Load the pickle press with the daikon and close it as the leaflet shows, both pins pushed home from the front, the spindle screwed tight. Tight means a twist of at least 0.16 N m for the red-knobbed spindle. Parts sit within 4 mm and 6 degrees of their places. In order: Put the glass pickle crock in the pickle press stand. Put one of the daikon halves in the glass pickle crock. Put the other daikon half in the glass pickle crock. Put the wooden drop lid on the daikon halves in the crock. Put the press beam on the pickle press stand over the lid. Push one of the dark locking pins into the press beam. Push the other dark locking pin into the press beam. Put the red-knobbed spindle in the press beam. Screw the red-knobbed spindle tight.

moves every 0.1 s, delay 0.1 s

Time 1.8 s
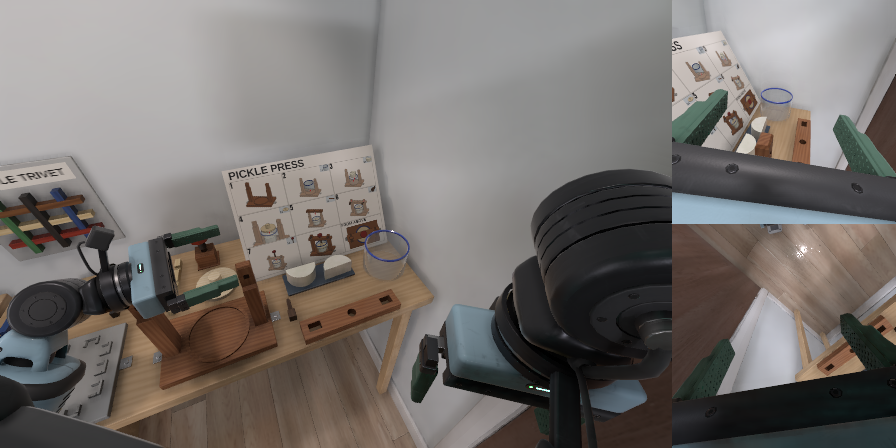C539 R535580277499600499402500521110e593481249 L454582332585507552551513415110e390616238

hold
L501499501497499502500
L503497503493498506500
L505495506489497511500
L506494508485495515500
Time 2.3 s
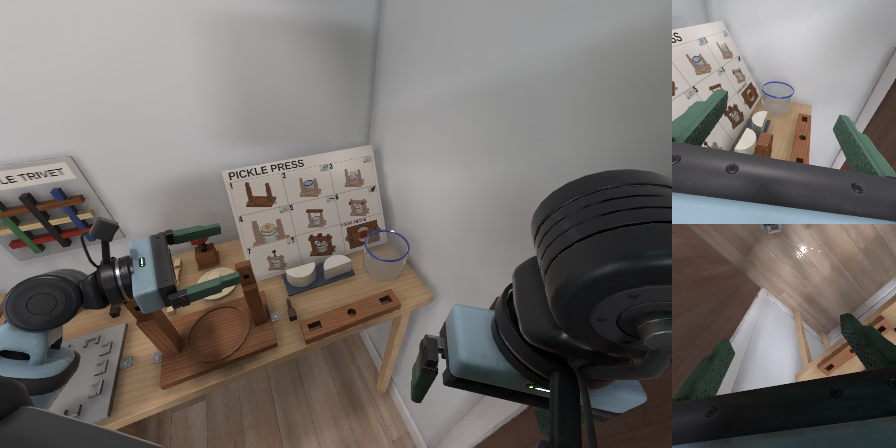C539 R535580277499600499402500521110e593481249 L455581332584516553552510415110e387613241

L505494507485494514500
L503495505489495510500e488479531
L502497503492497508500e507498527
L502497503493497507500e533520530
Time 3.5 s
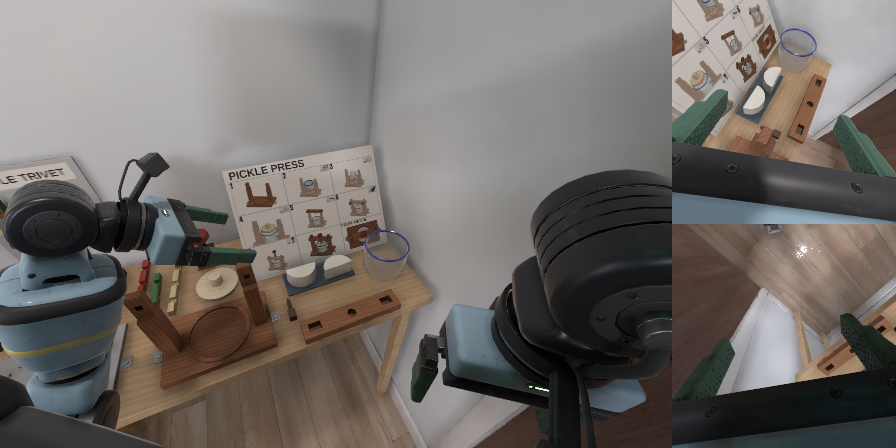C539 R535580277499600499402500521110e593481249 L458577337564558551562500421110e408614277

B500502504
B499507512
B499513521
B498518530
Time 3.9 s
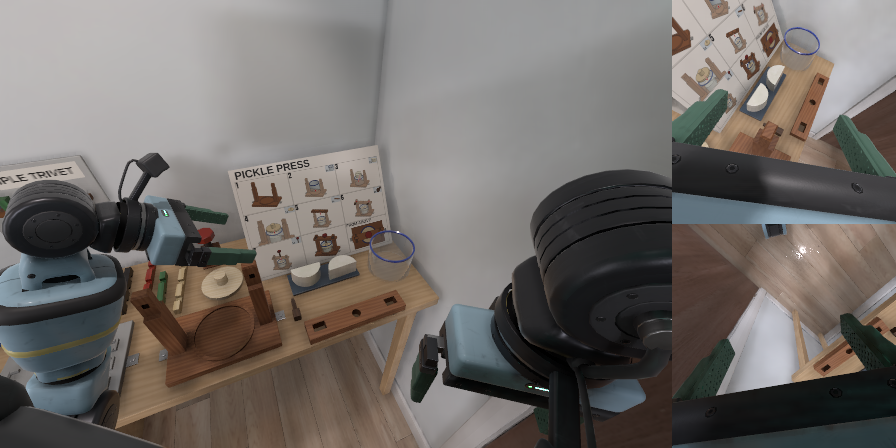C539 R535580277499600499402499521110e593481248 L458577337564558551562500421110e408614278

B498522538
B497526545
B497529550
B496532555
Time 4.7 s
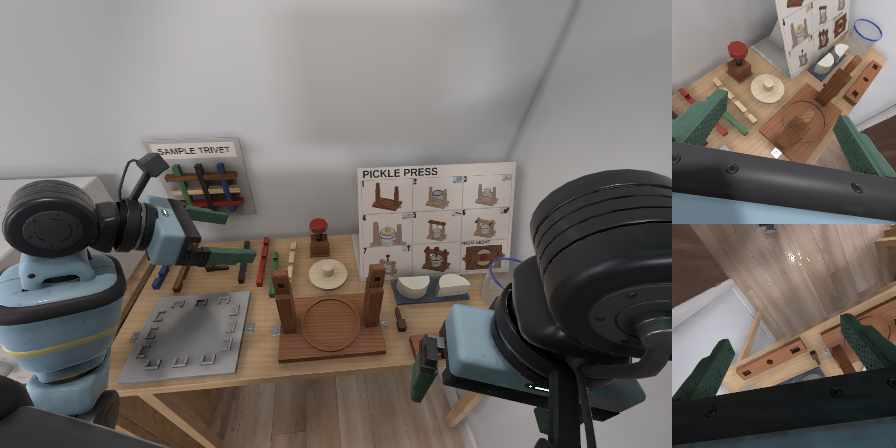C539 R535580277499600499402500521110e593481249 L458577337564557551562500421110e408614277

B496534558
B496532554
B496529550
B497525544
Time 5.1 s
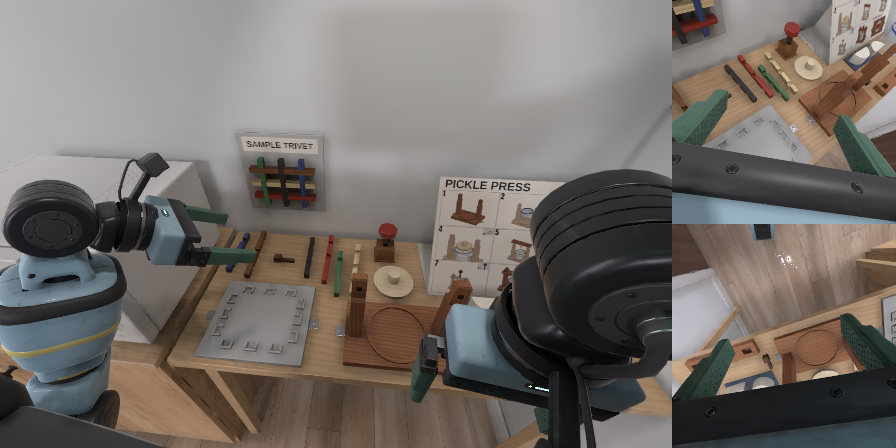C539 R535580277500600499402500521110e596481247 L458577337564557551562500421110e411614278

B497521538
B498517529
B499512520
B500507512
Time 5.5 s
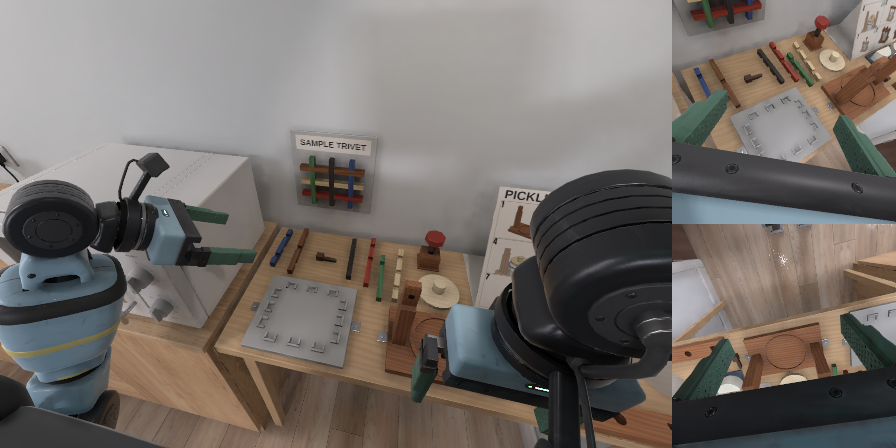C539 R535580277500600499402500521110e594481248 L458577337564557551562500421110e409614278

hold
hold
hold
hold
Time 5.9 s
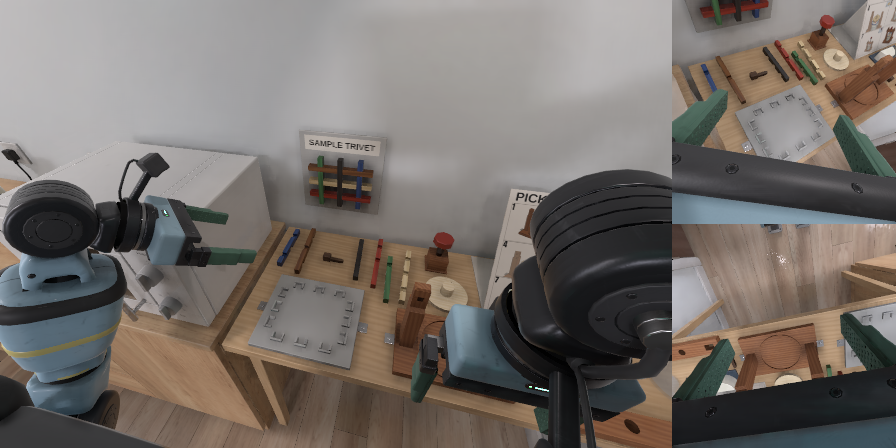C539 R535580277499600499402499521110e593481249 L458577337564558551562500421110e407614277

hold
hold
hold
R510500503502507499500e508502496
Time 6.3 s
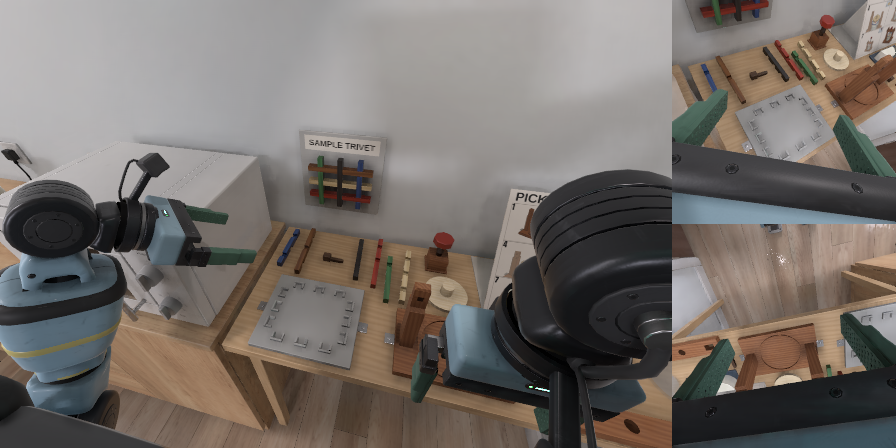C539 R535580277499600499402500521110e593481249 L458577337564557551562500421110e408614277

R521500506504515498460e518505492
R531501508506523498460e528510489
R538502511508529499460e535515487
R542504512509531499460e539521486
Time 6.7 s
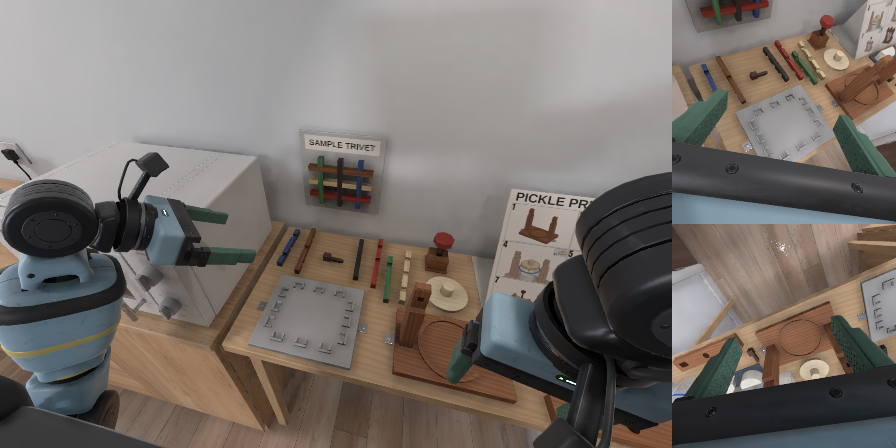C539 R546580280503600506411499546086e601483246 L458577337564557551562500421110e408614277

R542506512510531499460e540526487
R542508512510531500500e541533487
R542509513511531501500e540538485
R542511513512531502500e539545484
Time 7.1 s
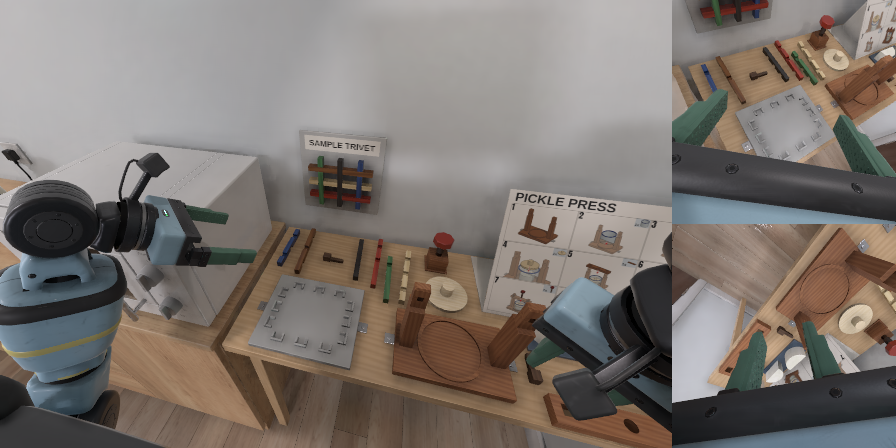C539 R564583286508598518443490581039e619495240 L458577337564557551562500421110e408614277

R541512512512531503500e536549483
R540513512513531504500e533552480
R540515513513530505500e527553478
R540515513514530506500e522550474
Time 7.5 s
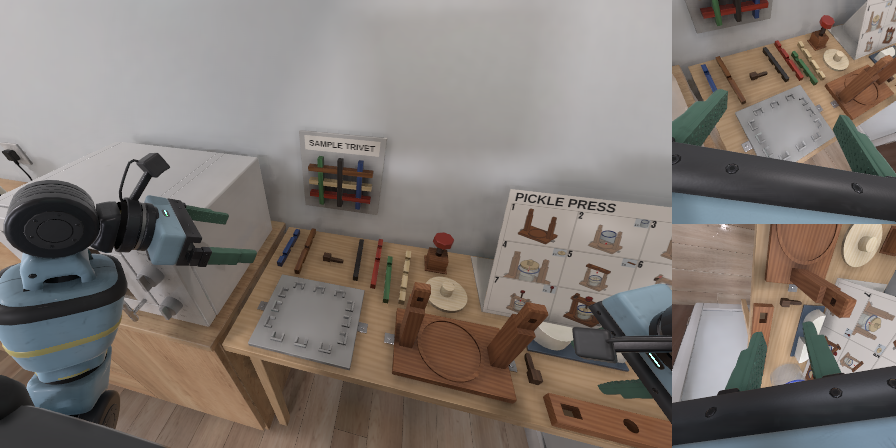C539 R583589292514594530487472595039e635516233 L458577337564557551562500421110e408614277

R540514512514530507500e517545472
R540514512514529507500e512535471
R541515512515528508500e506527471
R540515512516527509500
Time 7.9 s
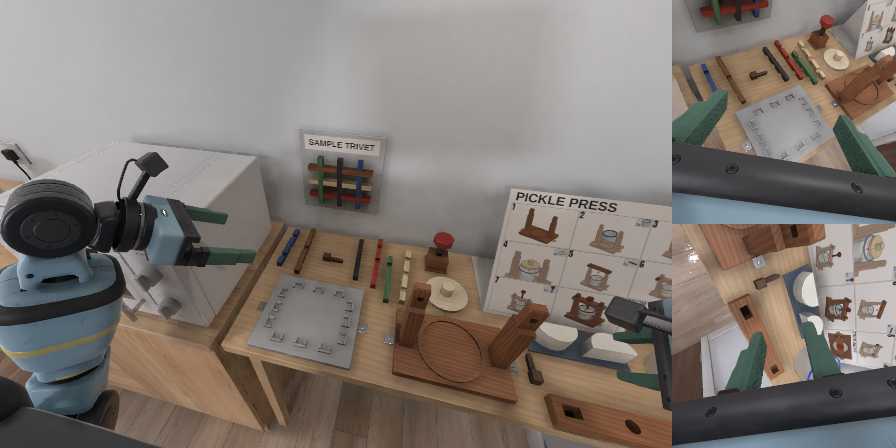C539 R603596297522588543537452579039e643537217 L458577336564558550562500421110e408613277

R539514512516527510500
R539515512516526512500
R540515512517526513500
R540515512517525513500
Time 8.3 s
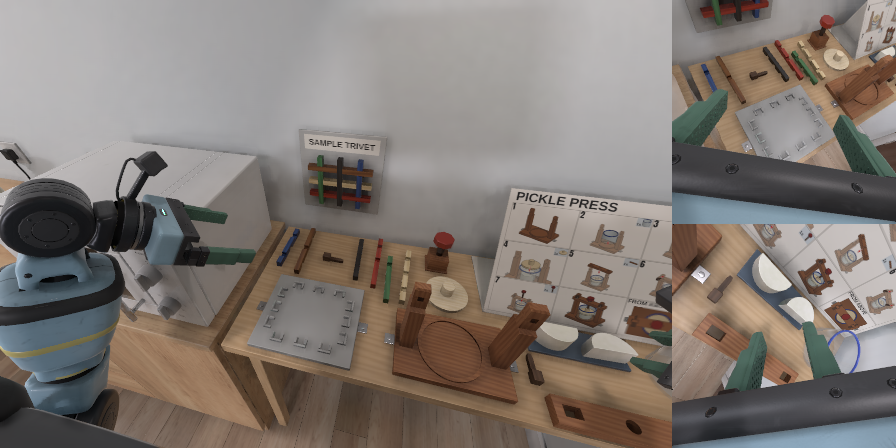C539 R618602302526581552569447549039e644544209 L458576336564557551562500421110e408613277

R539514512517524514500
R539514512518524515500
R540514512518523515500
R540515512519522516500
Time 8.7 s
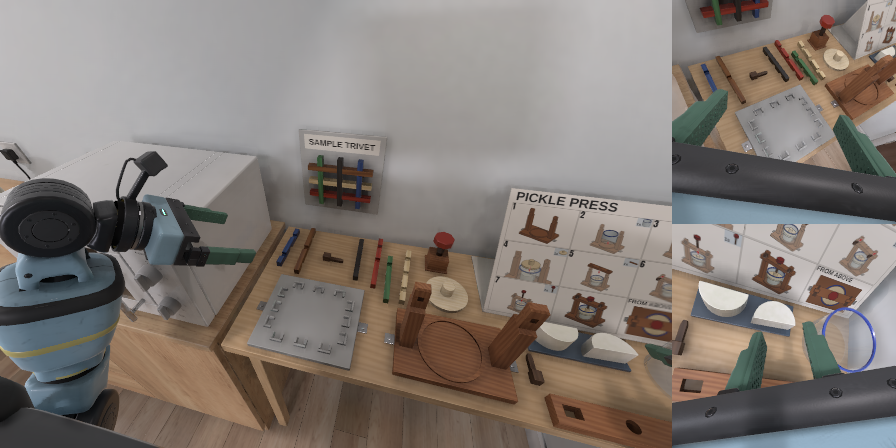C539 R636608307531572561590457505039e644548203 L458576336564557551562500421110e408613277

R539514512519521517500
R538514512519520517500
R536513511518518516500
R528511509514514513500
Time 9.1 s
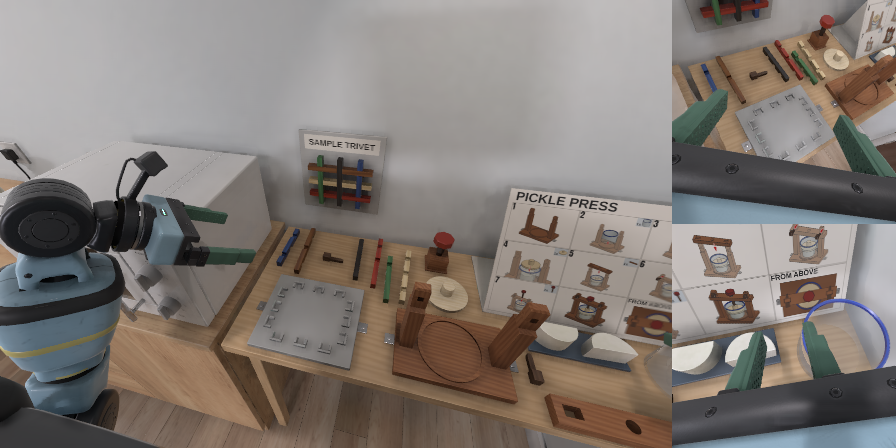C539 R654615312536562570593484467039e644549203 L458576336564558551562500421110e408613277

R519507506510509509500
R509503503505504505500
hold
hold
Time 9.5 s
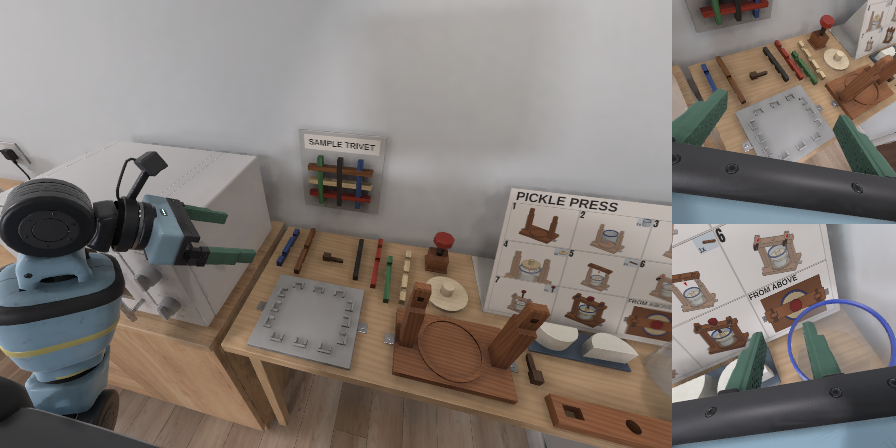C539 R661617314537558573589500455039e644550205 L458576336564558551562500421110e408613277

hold
R500501502
R501503503e499503504
R502505502e499506502
R502506501e499507501
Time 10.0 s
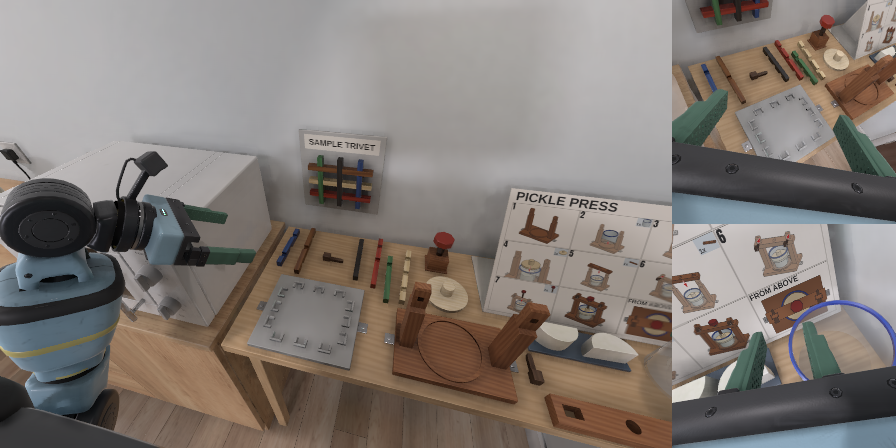C539 R661618315537558573589500455039e644550206 L458577337564558551562500421110e408613277

R501504502501500499500e499512498 Le500500499
R501504502e498514497
R502506501e498514498
R502509501e498515500
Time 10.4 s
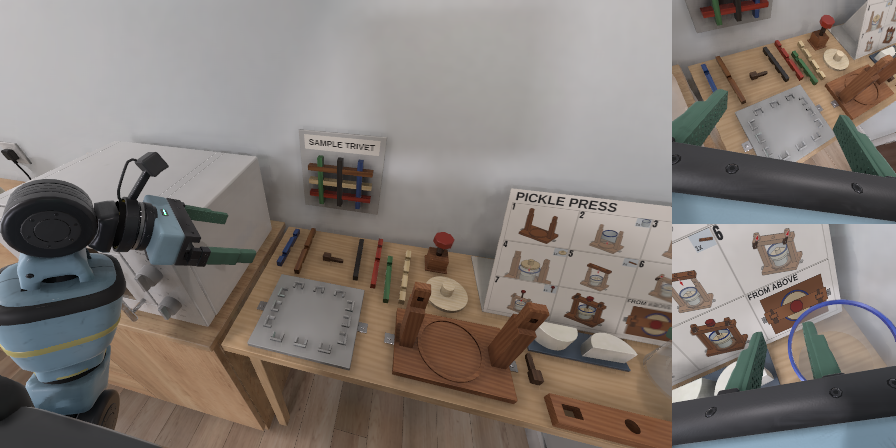C539 R661620316537557573589500455039e644554206 L458577337564557551562500421110e408614277

R502511501e499513500
R503508502e499511501
R501510505e497519501
R502514506e495526501
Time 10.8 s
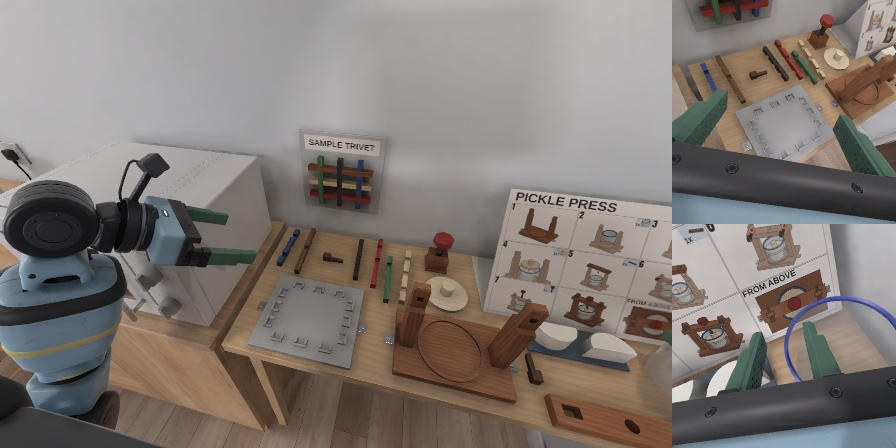C539 R662624317537557573589500455039e643559206 L458577337564558550562500421110e408614277

R504519505e494527502
R504516505e494523503
R502512504
hold
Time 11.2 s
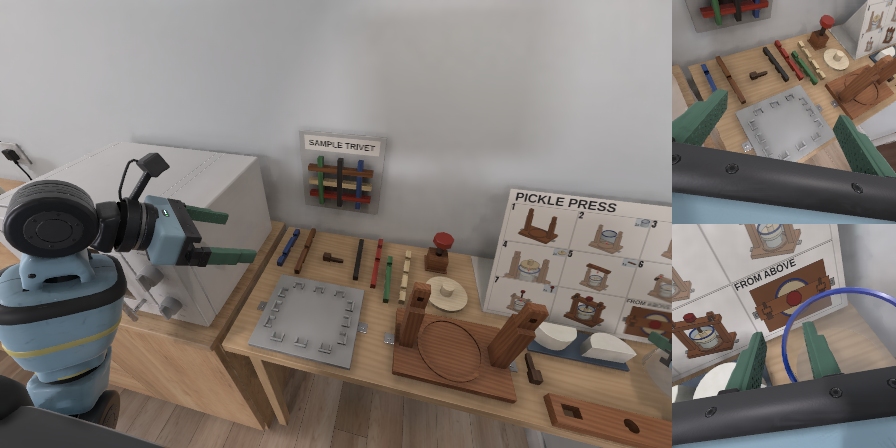C539 R664631319537557573589500454039e641570207 L458577337564557551562500421110e408614277

hold
hold
R500500500500500500461
hold
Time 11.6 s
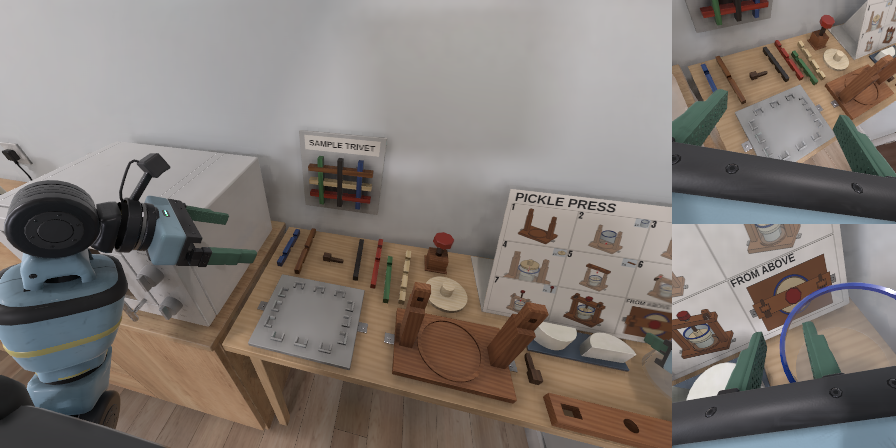C539 R664633319537557573589500454039e640572208 L458577337564557551562500421110e408614277

hold
hold
hold
hold
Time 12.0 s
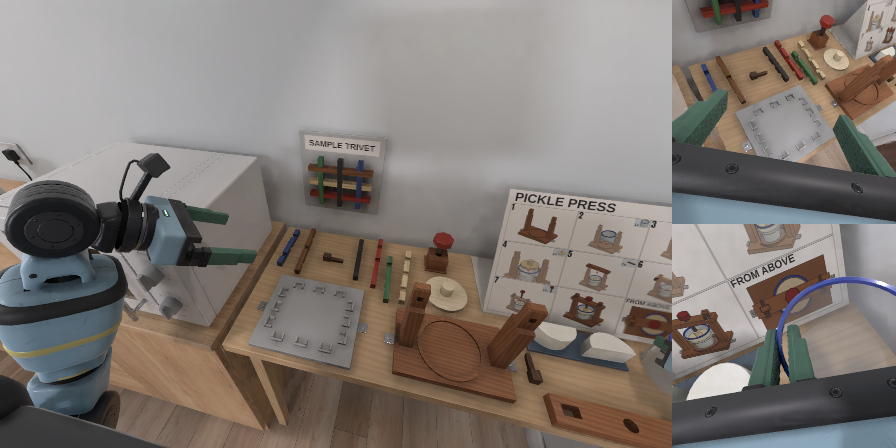C539 R664633319537557573589500455010e640572208 L458577337564557551562500421110e408614277

R500496500
R500488499
R500478500
R500473499
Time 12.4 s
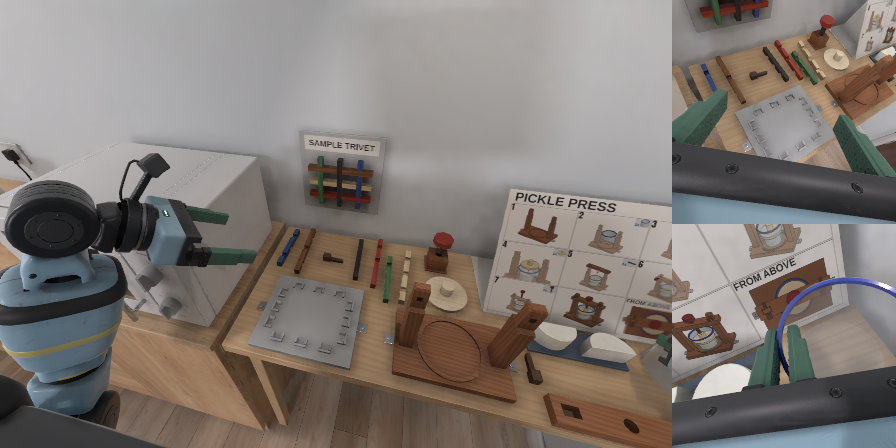C539 R663630319537558573589501454010e640570207 L458577337564558551562500421110e408614277

R500473499
R500478499
R500486500
R500494500500500499500
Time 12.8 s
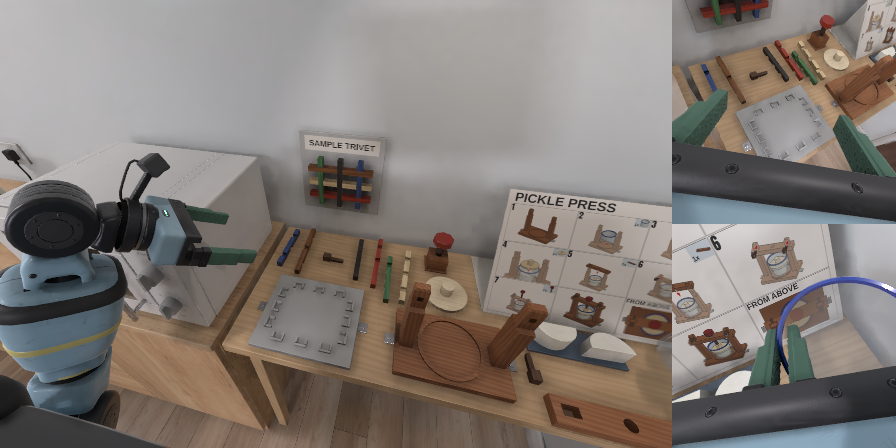C539 R664620319537558573589501454009e642564206 L458577337564557551562500421110e408614277

hold
hold
R500499500500500498500
hold
hold
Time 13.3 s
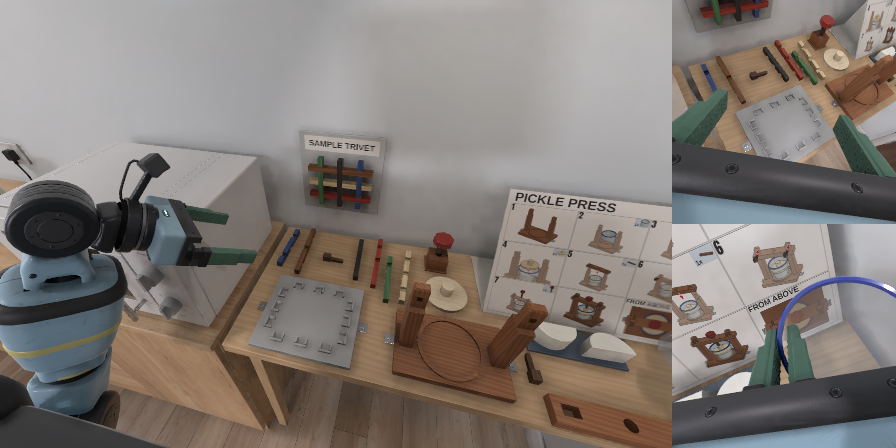C539 R664619319537557573589500454009e642563205 L458577337564558551562500421110e408614277

hold
R492487499500496499500
R484473499499492499500
R478461500499488499500
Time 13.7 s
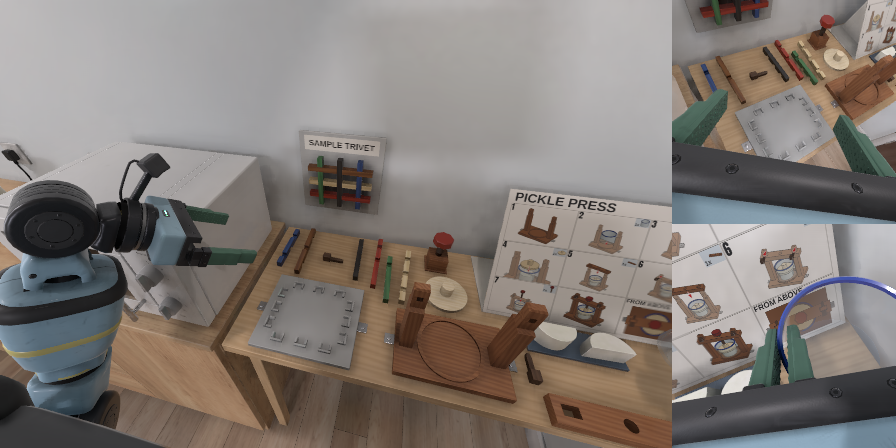C539 R661616319535557575591500458009e642562205 L458577337564558551562500421110e408614277

R474456500500486499500
R472452499500485499500
R471452499499485499500
R472452499500485499500
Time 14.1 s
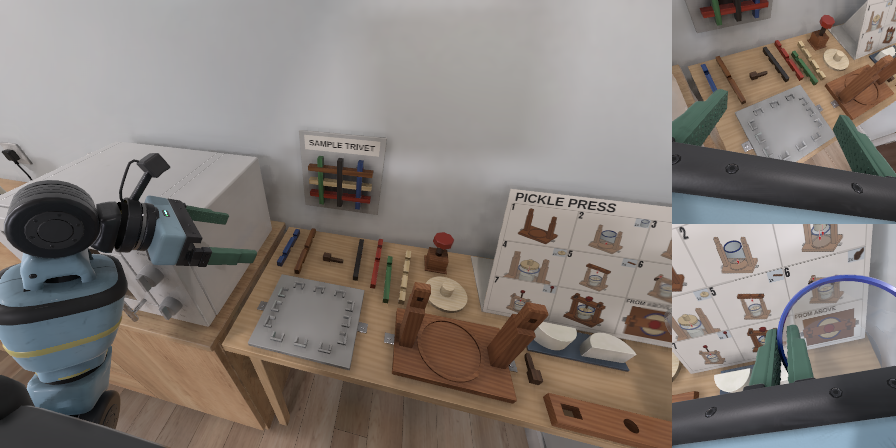C539 R650596319518557580597500478008e643549200 L458577337564557551562500421110e408614277

R472452500500484499500
R470453500500484499500
R467454499500484499500
R462458499500485498500
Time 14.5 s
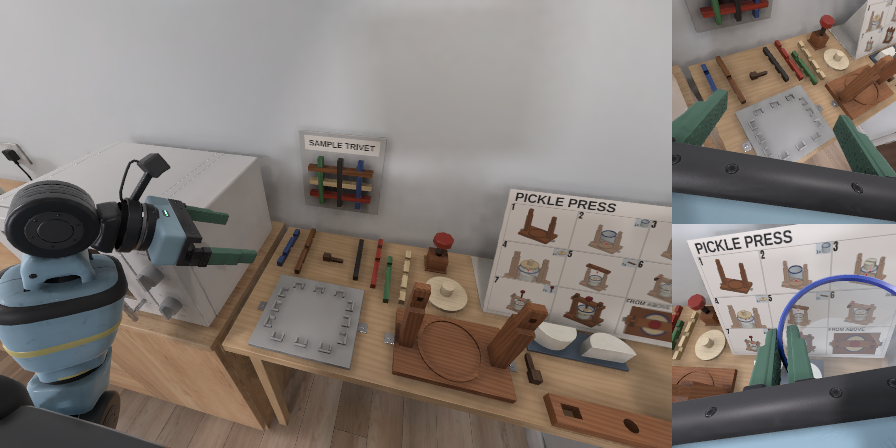C539 R637576319499558582600500501008e643541197 L458577337564558551562500421110e408614277

R457463499500485499500
R453470499500484499500
R450475499501484499500
R446482499501484499500e503527523
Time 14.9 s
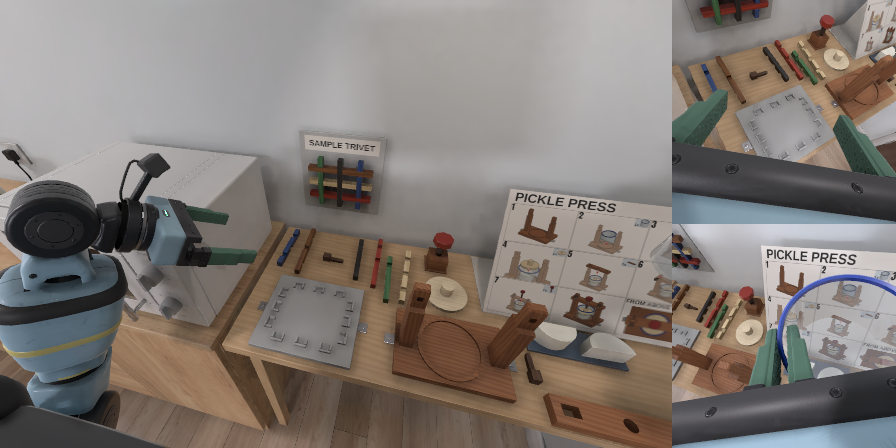C539 R618561318480558579597499524008e643545200 L458577337564558551562500421110e408614277

R444489499501485500500e501526528
R443494499501485500500
R444497498501484499500
R444500498500484499500
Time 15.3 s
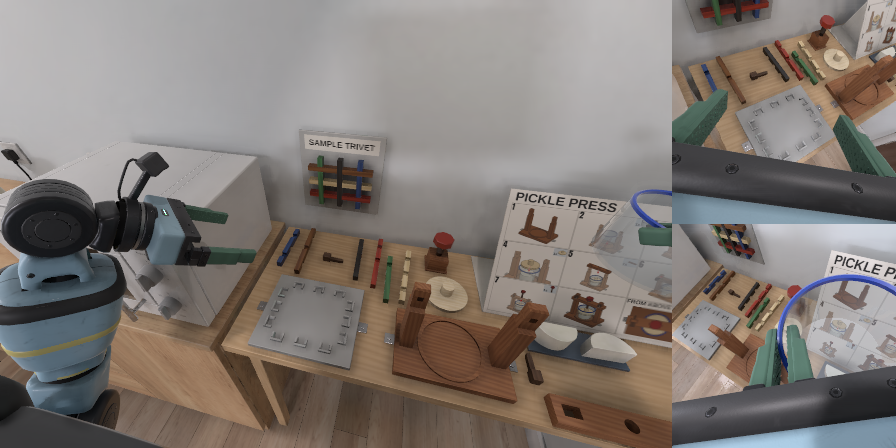C539 R593556317462558573589500546008e643556212 L458577337564558551562500421110e408614277

R445500498500486499500
R446502499501491500500
R448507499
R451515499
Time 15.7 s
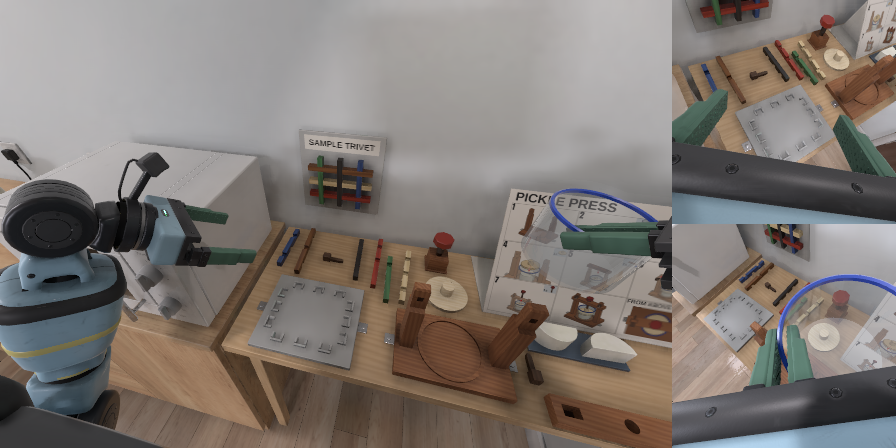C539 R568558316450558565579500561008e640565229 L458577337564558551562500421110e408614277

R456524499
R465535499
R475544499e492524499
R486549499e495524488
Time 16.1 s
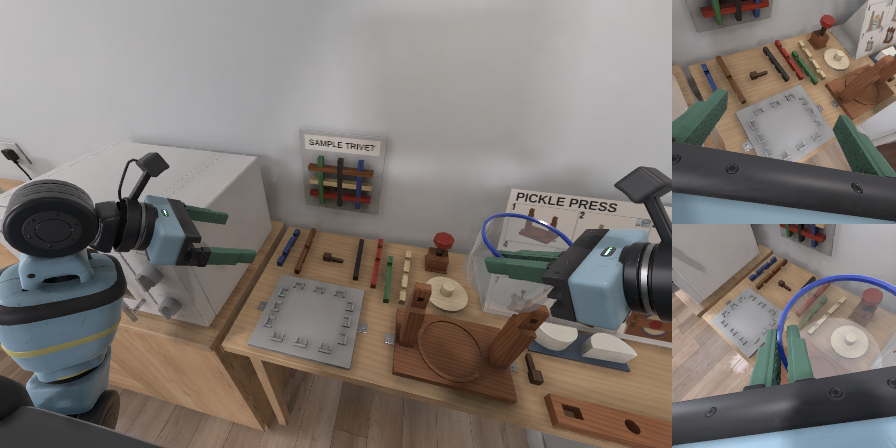C539 R551571316451558565579500561008e634574240 L458577337564558551562500421110e408614277

R494550499e497523481
R498552500e498521478
R500552500e498519478
R501552500500500500500e496518479
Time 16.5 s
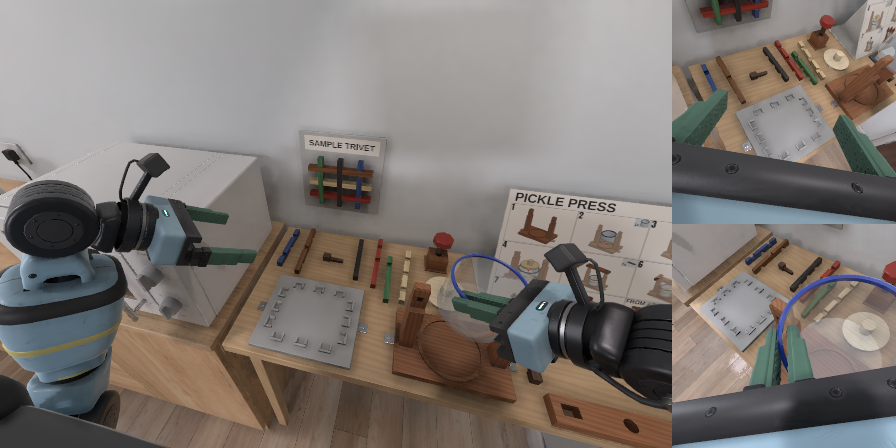C539 R548595316451558565579500561008e631584234 L458577337564557551562500421110e408614277

R501549500e495517481
R501540500e495513486
R501528500500500499500e497509491
R501514500e499505496
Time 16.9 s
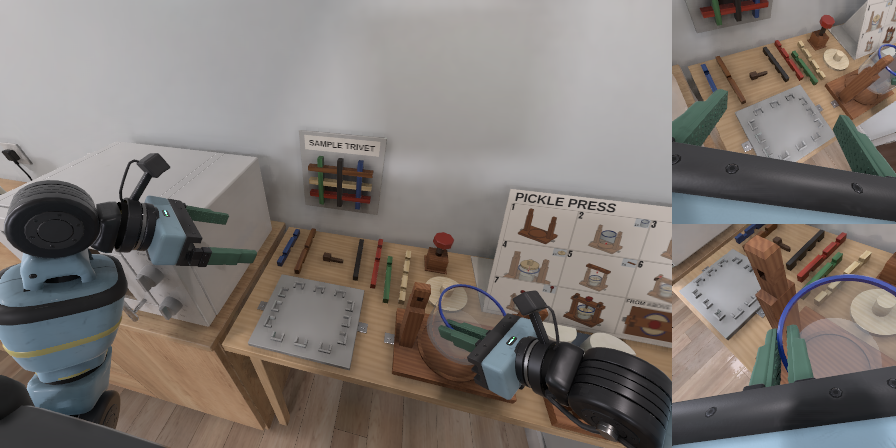C539 R548615316450557565579500561008e629592226 L458577337564558551562500421110e408614277

Re500502499
hold
R500498500
R500500500
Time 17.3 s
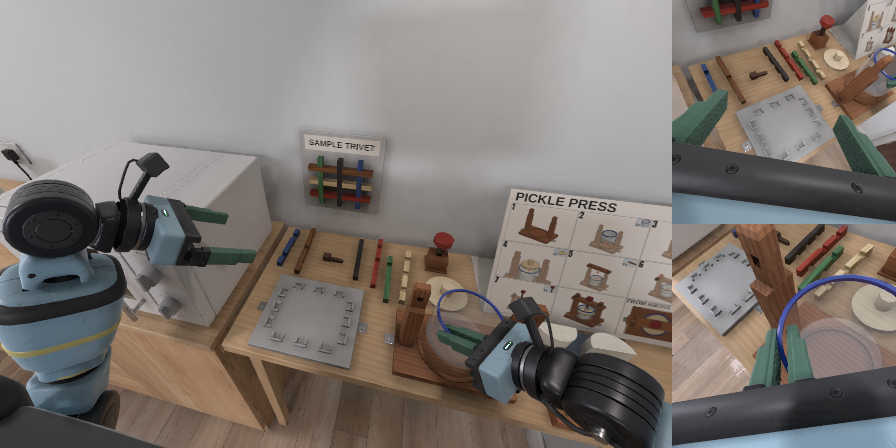C539 R548617316450558565579500561008e628593225 L458577337564557551562500421110e408614277

R499507501
R499515502500501499500
R499517501
R499514501
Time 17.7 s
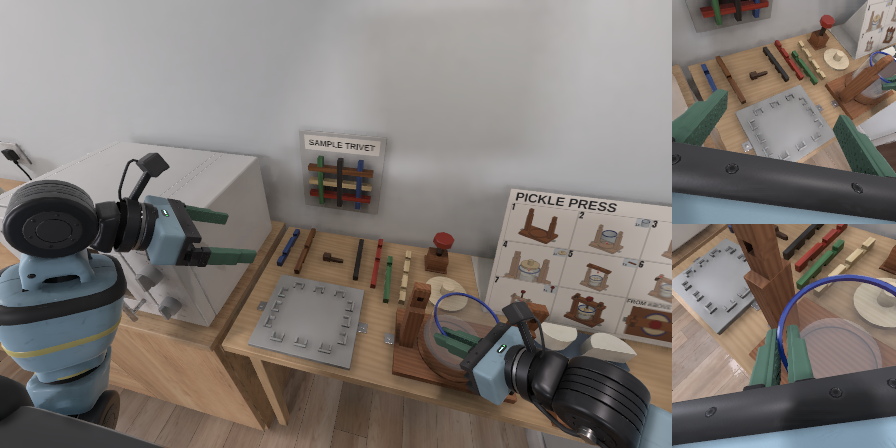C539 R547621316451558565580500560008e627595225 L458577337564558551562500421110e408614277

R499511501500500499500
R500509500
R501507500
R500506500
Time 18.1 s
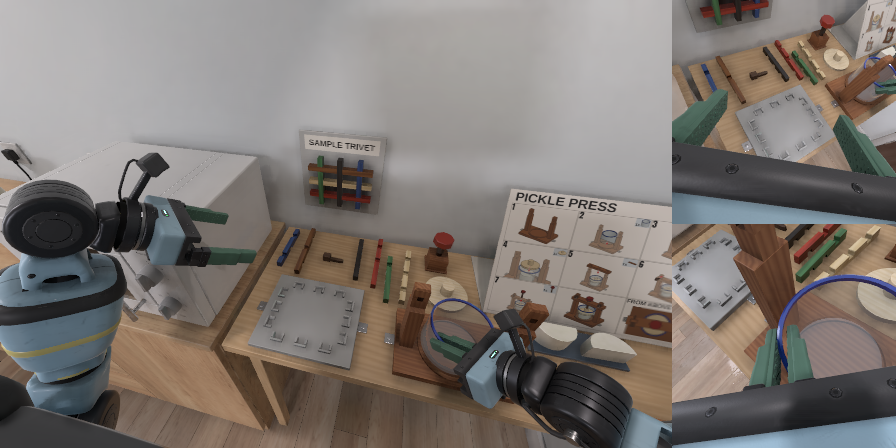C539 R547627317451559565580500560008e626597224 L458577337564558551562500421110e408614277

hold
hold
R501501500
hold
hold
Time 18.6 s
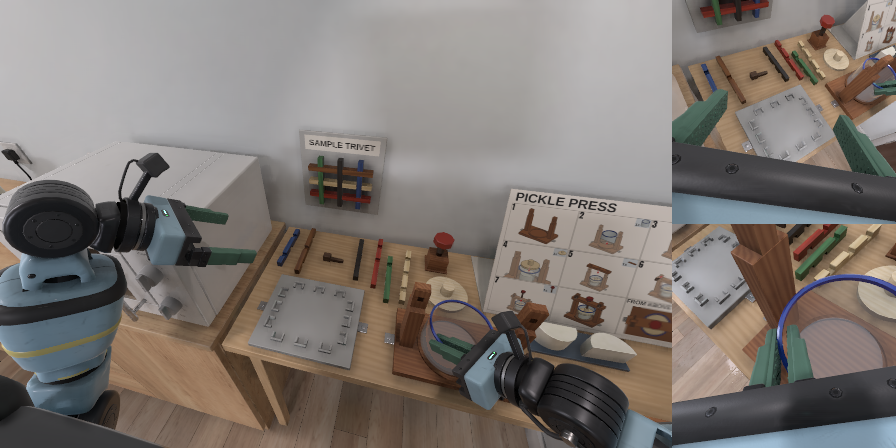C539 R547627317452559565580499560008e625598224 L458577337564557551562500421110e408614277

R502500499
R503500498
R503501498
R500499500
R501499500 L500500500
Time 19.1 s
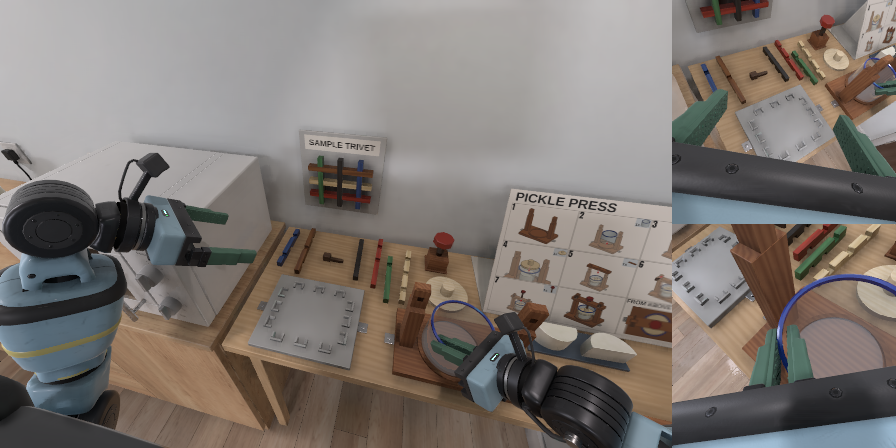C539 R548627316452559565580499560008e626597223 L458577337564557551562500421110e408614277

hold
hold
R500499500
hold
hold
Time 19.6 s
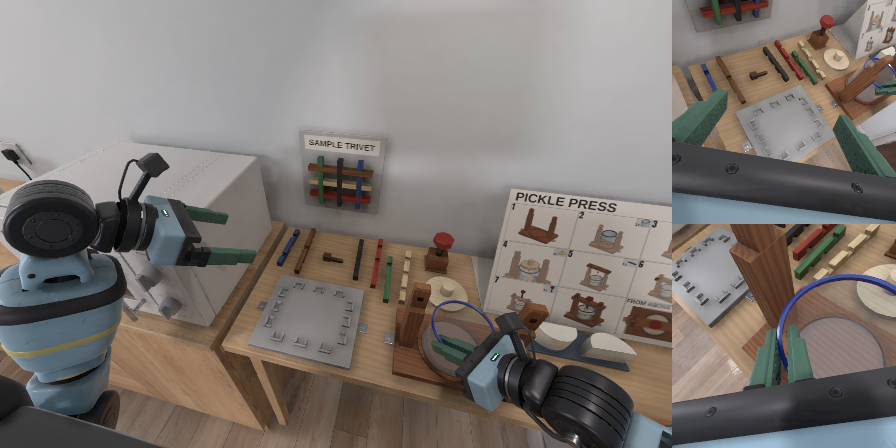C539 R548627316452559565580500560008e626597223 L458577337564557551562500421110e408614277

R501499499
hold
R500501499
R500503500
R500505500
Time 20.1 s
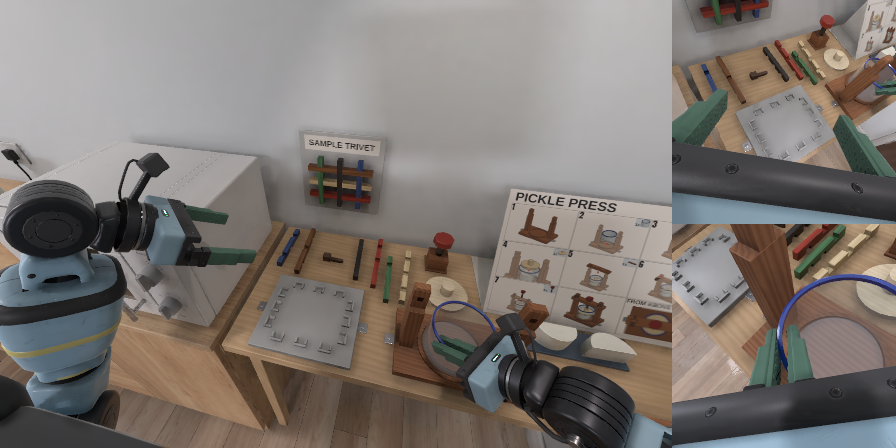C539 R548627316452559565580499560008e626597223 L458577337564557551562500421110e408614277

R500499500
hold
hold
hold
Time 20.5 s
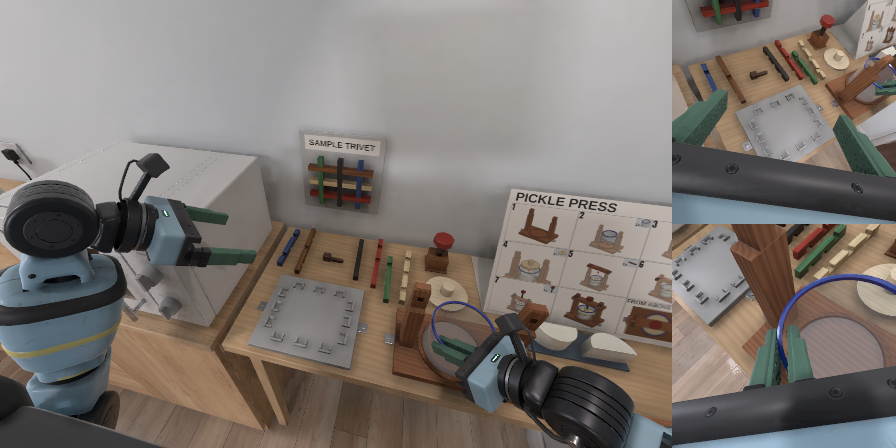C539 R548627316452559564580500560008e626597223 L458577337564558551562500421110e408614277

hold
hold
R500500500500500500518
hold
hold
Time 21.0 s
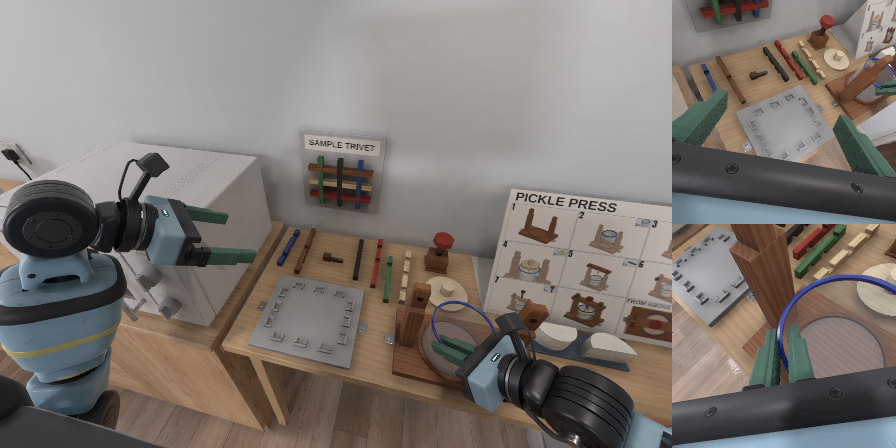C539 R548627316452559564580500560024e626597223 L458577337564557551562500421110e408614277

hold
R501500500
R503491497
R506479492
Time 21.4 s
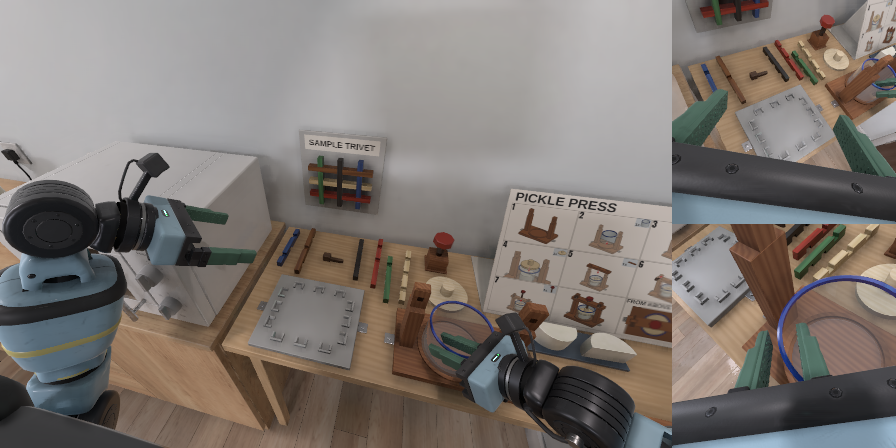C539 R548627316452559564580500560026e626597223 L458577337564558551562500421110e408614277

R511475485500500499500
R517477479499499498540
R526486469497495494500
R536496461495492490500
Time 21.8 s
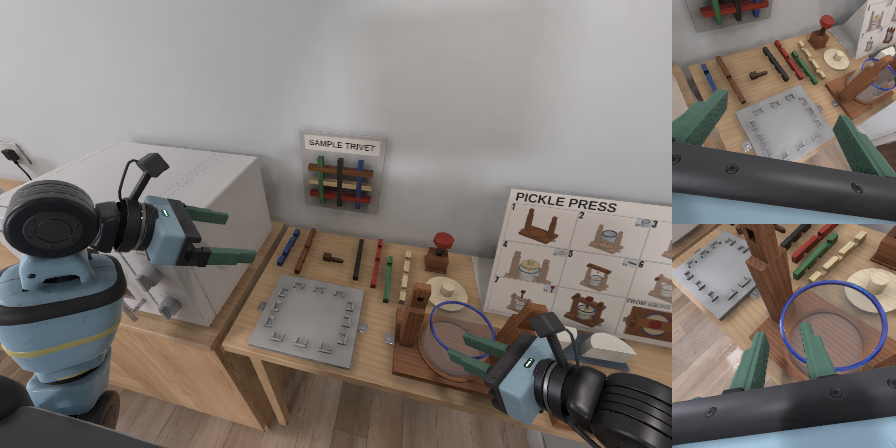C539 R555617308452561563579498561040e632589219 L458577337564557551562500421110e408614277

R546502464493491488500
R554503474493490488500
R559503487493489488500
R562503499493489488500
